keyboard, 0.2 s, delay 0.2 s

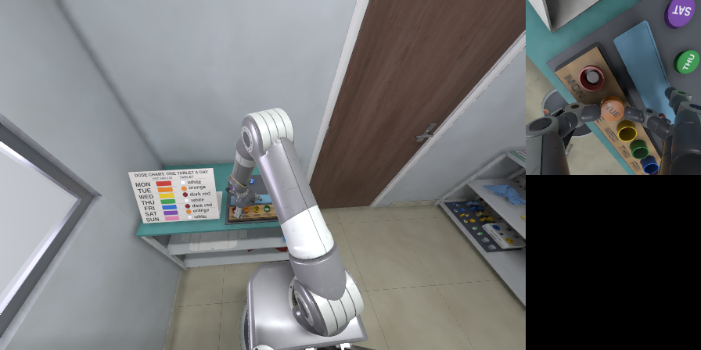R -95 870 500, 2 100 5, 47 -5 88, 34, tips 0 -31 157, 30 94 176, 0 26 159, -30 96 176. Base. Camera 921, 0 76 65, 100 0 0

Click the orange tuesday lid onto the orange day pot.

> z15 thumb 0 -2 0 index 0 20 -11 middle 0 4 0 ring 0 17 -10
